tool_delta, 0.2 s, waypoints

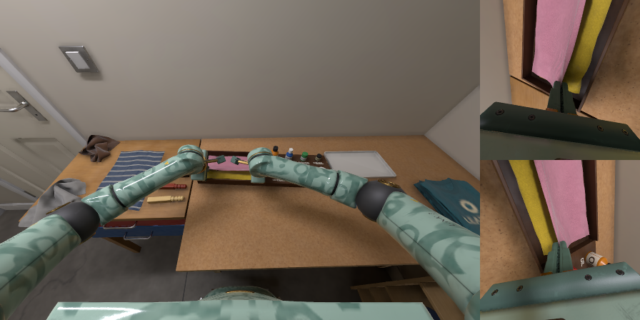R 67 539 415, 2 85 52, 3 -52 85, 2. L -144 540 426, 3 86 52, -5 52 -85, 2. Base. Head 0 49. Camera 592, 0 75 66, 100 0 0

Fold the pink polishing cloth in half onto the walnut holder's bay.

R500493500501500500501 L500507500500500500501 B500500500
